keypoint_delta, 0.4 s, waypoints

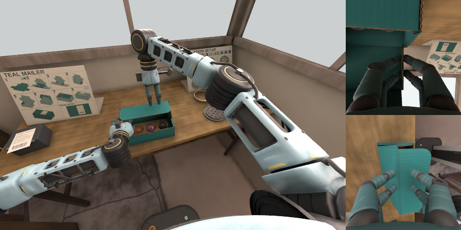R -83 326 405, 5 98 -17, 25 -18 -95, 28, tips 19 -22 131, 19 22 131, -19 22 131, -19 -22 131. L -227 413 350, -28 39 88, -95 3 -31, 0, tips 18 5 131, 19 -8 130, -19 -7 130, -19 6 130. Base. Camera 1351, 0 72 69, 100 0 0

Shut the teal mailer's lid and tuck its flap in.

R501513498499500506501499497i500500501r500499500 L500500501501501500501501500t500482490i500530480m500529480r500474484 B500500500
